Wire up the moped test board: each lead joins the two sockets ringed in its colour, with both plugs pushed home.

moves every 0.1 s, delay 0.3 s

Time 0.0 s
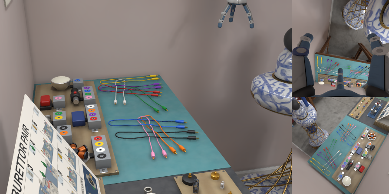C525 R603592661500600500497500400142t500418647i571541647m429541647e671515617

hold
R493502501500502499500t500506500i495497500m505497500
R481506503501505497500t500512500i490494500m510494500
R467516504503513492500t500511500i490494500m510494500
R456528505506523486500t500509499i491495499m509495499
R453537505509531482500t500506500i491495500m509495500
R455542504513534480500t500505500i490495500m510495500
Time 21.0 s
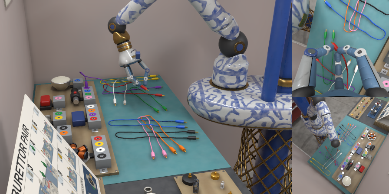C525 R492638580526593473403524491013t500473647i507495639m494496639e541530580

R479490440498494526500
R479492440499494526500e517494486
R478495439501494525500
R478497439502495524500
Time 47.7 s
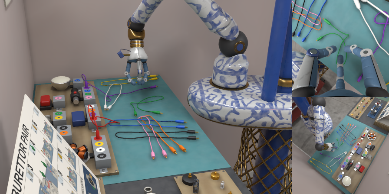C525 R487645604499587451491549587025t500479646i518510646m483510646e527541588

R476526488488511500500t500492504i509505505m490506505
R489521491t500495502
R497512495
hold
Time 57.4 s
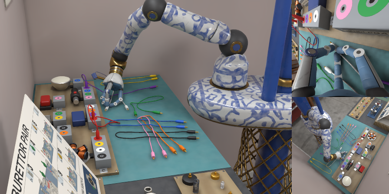C525 R462667591485567427513574566013t500475646i507493640m493494639e511566596

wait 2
R499492498
R499479497501499502500e507485492
R498468495507492514500t500500501i489501495m510500495
R498465493513485525500i487499494m513498493
R497467492516481530500i486499492m515498491
R497472492518480531500i485499492m516498491
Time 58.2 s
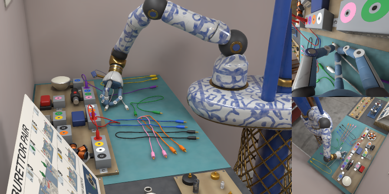C525 R462661590484568428510573567011t500475646i506496641m492497640e514559592

R496475491520479530500i484499491m517498490e526469481
R496476490522479529500i483499491e526472480
R495478489523478527500
R495479489525477525500
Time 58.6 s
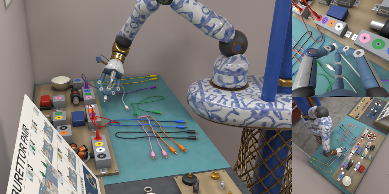C525 R460648587470574439461549578011t500475647i506496641m493497640e525544585

R494480488526477524500
R493481486527477523500
R492482485528477521500
R490484483529477519500
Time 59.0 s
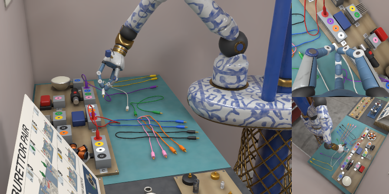C525 R458639583457578454426499568010t500475647i505496641m493497641e537534579

R487488480530478518500
R485496478530478516500e510500480
R485511480527481513500e498509476
R486524484523485509500i483499490m518498489
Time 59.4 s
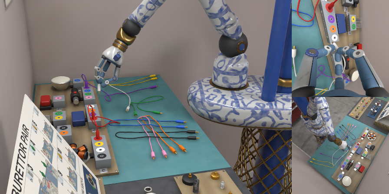C525 R454632576446578470417454530010t500475647i505496641m492497641e546528574

R489526491513492505500i482499490
R494521496505497502500
R498512499m519498489
Ri482499490
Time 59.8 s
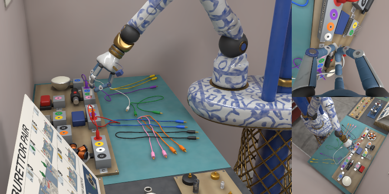C525 R447637569438577484424436489010t500475647i505496641m492497641e543534564

Ri481499490
hold
hold
hold
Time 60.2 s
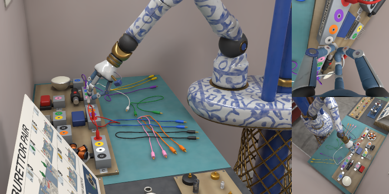C525 R446642568437576485425436487010t500475647i505496642m492497641e541536562

hold
hold
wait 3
R500501498502500494500e498497508
R500500497504500488500e498500504
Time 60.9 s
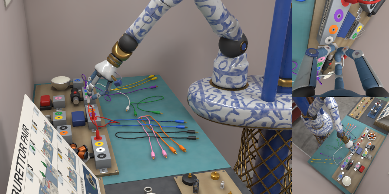C525 R446642568437576485425436487010t500475647i504496642m492497642e541536562

R499500500504500490500
R501502501503500495500
R501503501
R500504501
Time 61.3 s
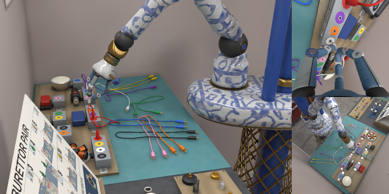C525 R446642568447584488418445485010t500475647i504496642m492497642e540537562

R500505500
R501506500
R501506500
R500506500500500499500
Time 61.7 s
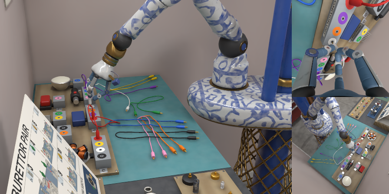C525 R447643568447584489417446484010t500475647i504497642m492498642e540537561

Ri481497489
Rm520495487
Ri481496488
hold
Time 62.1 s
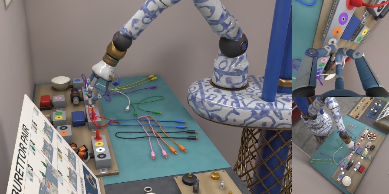C525 R447644568448584489417446484009t500475647i504498643m492499642e540538562

hold
R500503500
R499499500
R499497500
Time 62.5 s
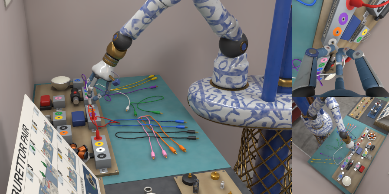C525 R447644568448584489417446484009t500475647i504499643m492500642e540538562

R500496499m520496487
Ri481499489m520498488
R501500498
R501503499
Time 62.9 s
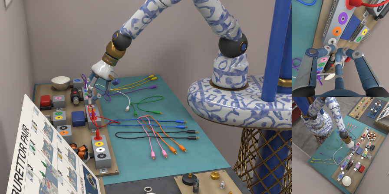C525 R447643568448585489417447484009t500475647i503497643m492498642e540537561

R501504499
R501505500
R500505501
R500504501
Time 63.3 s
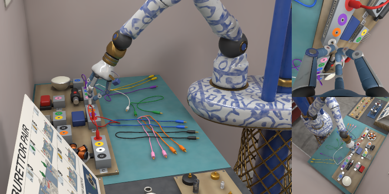C525 R447644567448585489417447484009t500475647i503497643m492498642e540537561

hold
R500503500
hold
hold
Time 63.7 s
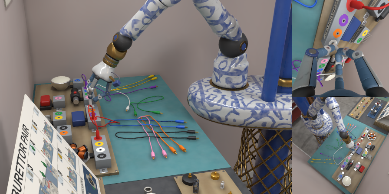C525 R447645567448585489417447484009t500475647i503497643m492499642e540538562

hold
hold
R501504501
R502506501
R502508501
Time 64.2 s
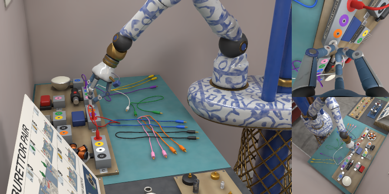C525 R447645567448585489417447484009t500475647i503497643m492499642e540538562

R501510500
R501511500
R501510501
R501512500
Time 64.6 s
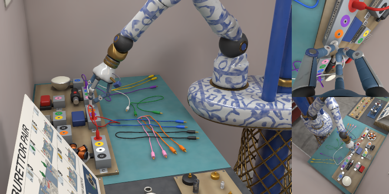C525 R448646567448584489417446484008t500475647i503499643m492500643e539538562

R500514500
hold
hold
hold
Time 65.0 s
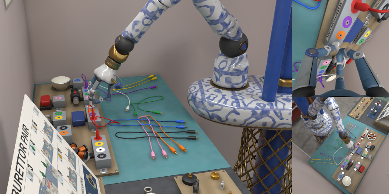C525 R449647568447584489418446484009t500475647i503502644m492503643e538538563

hold
R498509500t500505499i517509503m489508504
R497505499i519511503m488509504
R497501499t500504500i521512504m485510506
R500495500i509505502m492506503
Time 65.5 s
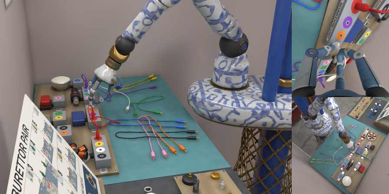C525 R449647568447584489417446484010t500476647i505503643m492504643e539538563

R505494501i499499500m498501501
R509498502i495497500m501499500
R512499503m502498500
R513498503m503498499
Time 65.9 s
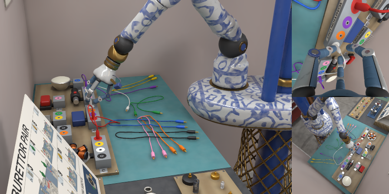C525 R449647568448585489417447484030t500480647i522512647m479513648e539537563

R509498501
hold
hold
hold
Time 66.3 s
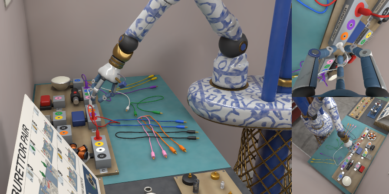C525 R453646569448585489417447484025t500480647i518510647m482511647e542534565

R503490502
R507478504499501500500
R514468508492506498500
R518466514485513495500
R521473519478519490500
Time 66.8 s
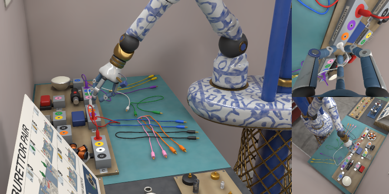C525 R454643569448585489417447484024t500480647i517510647m482510647e545532566

R522482522473524487500
R521491523471526485500
R520498523471526483500
R519504522473525481500
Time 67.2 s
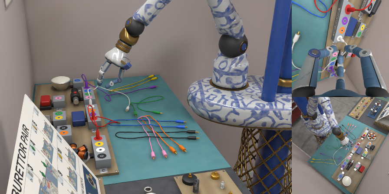C525 R463631575453585478412455515024t500480647i517510647m482510647e553525574

R518508521474525480500e478510508
R517512519475525478500
R515515518476524476500
R514517518477523474500
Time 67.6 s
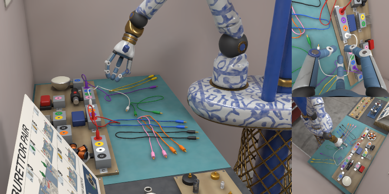C525 R471631584463584460419493559024t500480647i517510647m482510647e548526579

R513520517479523473500
R513524515480522472500
R513528512481521471500
R511533509483520471500
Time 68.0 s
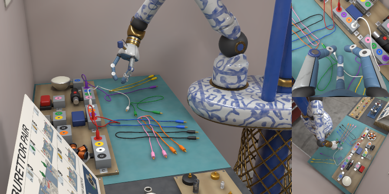C525 R478637592475578442451541577024t500480647i517510647m482510647e534535585

R509536504486517474500e468540514
R505531500492510484500
R502522497
R501511497500500499500
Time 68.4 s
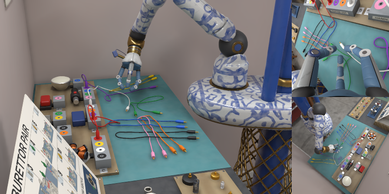C525 R483650596487569429499572570024t500480647i517510647m482510647e519550592

hold
hold
hold
hold
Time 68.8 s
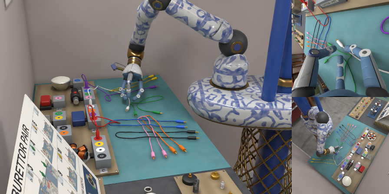C525 R485658595490567426510575566024t500480647i517510647m482510647e516555593

R498505494
R497511488500500501500
R498513487
R499513490
R499516493
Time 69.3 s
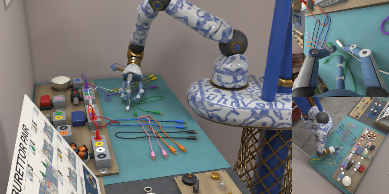C525 R484659593490567426509575566024t500480647i517510647m482510647e516556592

R499518496
R499516497
Ri503506503m499510504
Ri503513504m499515505
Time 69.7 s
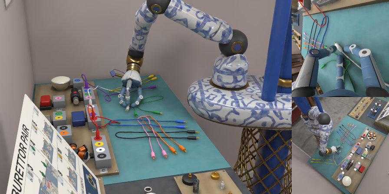C525 R484664590489567426509575566020t500480647i516505645m483504644e514559592

Ri503515505m498518506
Rt500495499i494507503m513504500
Rt500495500i492505503m522498488
Ri478497488m522498488
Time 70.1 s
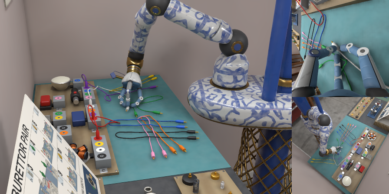C525 R484666591489566426509575566019t500480647i516499643m484498643e513560592

Ri476502486m519498487
Ri476503486m521502485
Ri476503486m522503485
Rt500501499
